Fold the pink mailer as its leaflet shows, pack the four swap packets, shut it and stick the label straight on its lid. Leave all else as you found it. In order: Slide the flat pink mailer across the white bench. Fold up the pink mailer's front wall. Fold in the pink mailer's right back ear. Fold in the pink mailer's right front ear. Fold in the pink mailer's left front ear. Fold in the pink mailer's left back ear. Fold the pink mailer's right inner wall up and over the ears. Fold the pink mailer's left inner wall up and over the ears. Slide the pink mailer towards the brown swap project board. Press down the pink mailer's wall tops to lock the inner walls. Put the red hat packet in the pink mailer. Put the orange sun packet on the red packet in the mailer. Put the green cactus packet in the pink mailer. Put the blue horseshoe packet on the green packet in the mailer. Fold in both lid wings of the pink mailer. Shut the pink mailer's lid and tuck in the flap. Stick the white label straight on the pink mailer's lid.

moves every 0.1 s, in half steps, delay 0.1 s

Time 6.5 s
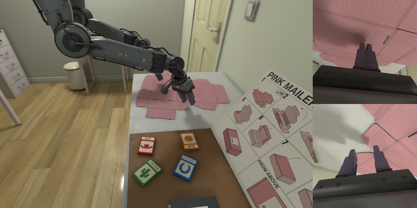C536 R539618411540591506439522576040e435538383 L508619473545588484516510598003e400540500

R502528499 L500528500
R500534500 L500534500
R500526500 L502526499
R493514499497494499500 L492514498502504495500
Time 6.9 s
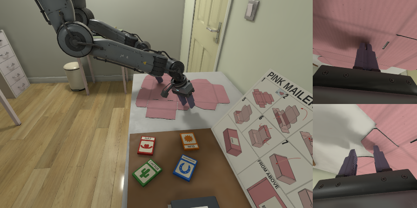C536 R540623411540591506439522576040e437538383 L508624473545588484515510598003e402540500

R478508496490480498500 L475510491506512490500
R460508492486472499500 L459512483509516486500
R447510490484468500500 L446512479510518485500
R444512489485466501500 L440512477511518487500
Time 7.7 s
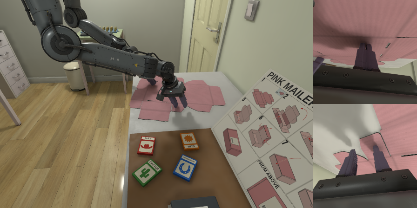C536 R529623410542591507417534545039e429538372 L497624468560578484534492594003e389540506

R442512488485466501500 L442510481516516487500
R442514488485468501500 L442510481516516487500
R442514490482468500500 L443510483514514488500
R451514490485474501500 L452510487512510493500
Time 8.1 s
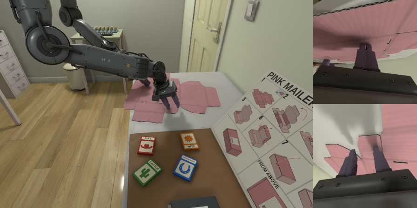C536 R520623409542591507410539520039e425537363 L488624464568571485543478588003e381539508

R468514492493486504500 L468510492508506498500
hold
hold
hold
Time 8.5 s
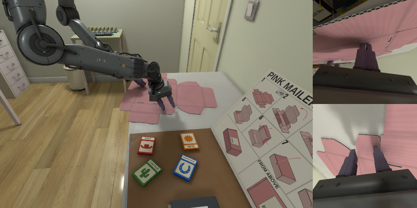C536 R515623408541591507409541507039e424536358 L483624462571569486545471584003e378538509

R469508489e478500493 L474510494
R456508485 L459510490
R458512486 L464510492
L483510498
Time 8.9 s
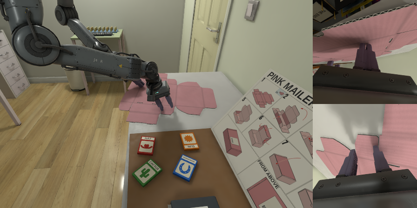C536 R512623407541591507409541507039e420536357 L480624461571569485545471584003e376538509

hold
hold
R481510494498500501500 L477510494
R477510494 L466510491
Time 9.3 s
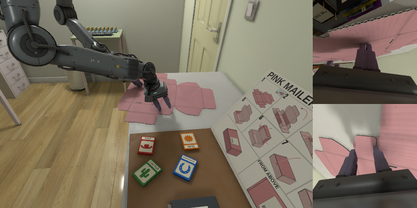C536 R510623407541591507409540507039e419536356 L479624461571569486545471584003e375538509

L466510491
R485510497
hold
hold
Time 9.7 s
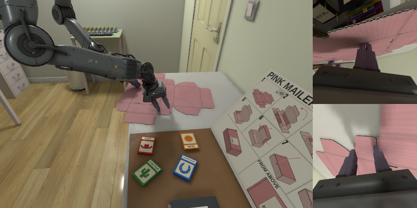C536 R509623406541591507409541507039e418535356 L476624460572568486545470584003e373537508

R490492498500500504540 L482492500508506502525
R494478501498500505540 L477476503515512499500
R512482505498502510540 L478478505521516493500
R529494512498504513540 L487488509524520490500
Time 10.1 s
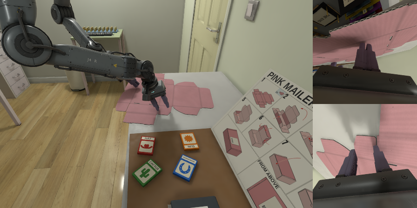C536 R508621406539592506408539507042e418535355 L473622460571569487549466580003e371537510

R534500513499504514537 L487496509526520489500
R528504514500504516500 L482500509526520489500
R529504512500504516500 L480500506526520489500
R532504513499504514500 L482498509526520489500
